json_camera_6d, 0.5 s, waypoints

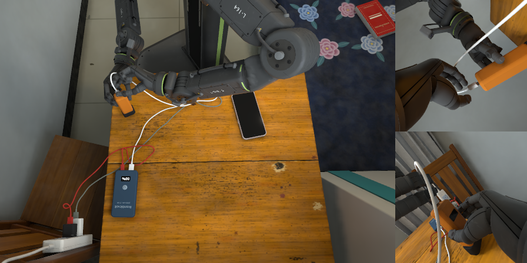R -232 -97 906, 41 90 -11, -91 39 -17, 30, tips 14 17 105, 20 60 105, 5 59 105, -8 36 47, -18 35 42. L -224 -120 829, -90 44 3, 42 86 -28, 17, tips 12 -25 104, 20 -54 105, 5 -54 105, -9 -33 55, -18 -33 50. Base. Camera 1551, 0 -34 -94
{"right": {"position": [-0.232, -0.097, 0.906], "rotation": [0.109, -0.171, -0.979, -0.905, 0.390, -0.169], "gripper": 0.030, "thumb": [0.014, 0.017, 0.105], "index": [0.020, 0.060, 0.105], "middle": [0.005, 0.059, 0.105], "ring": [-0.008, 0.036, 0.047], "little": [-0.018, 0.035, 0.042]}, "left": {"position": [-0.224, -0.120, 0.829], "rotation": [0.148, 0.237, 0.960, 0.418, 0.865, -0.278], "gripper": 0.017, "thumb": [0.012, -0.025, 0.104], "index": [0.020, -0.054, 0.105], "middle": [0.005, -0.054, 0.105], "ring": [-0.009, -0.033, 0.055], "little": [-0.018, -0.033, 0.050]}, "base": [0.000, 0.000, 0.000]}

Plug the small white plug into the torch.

{"right": {"position": [-0.232, -0.097, 0.906], "rotation": [0.109, -0.169, -0.979, -0.905, 0.390, -0.168], "gripper": 0.015, "thumb": [0.012, 0.028, 0.103], "index": [0.019, 0.055, 0.104], "middle": [0.005, 0.052, 0.103], "ring": [-0.008, 0.036, 0.047], "little": [-0.018, 0.035, 0.042]}, "left": {"position": [-0.225, -0.122, 0.826], "rotation": [0.165, 0.251, 0.954, 0.426, 0.854, -0.298], "gripper": 0.017, "thumb": [0.012, -0.025, 0.105], "index": [0.020, -0.054, 0.105], "middle": [0.005, -0.054, 0.105], "ring": [-0.009, -0.033, 0.055], "little": [-0.018, -0.033, 0.049]}, "base": [0.000, 0.000, 0.000]}
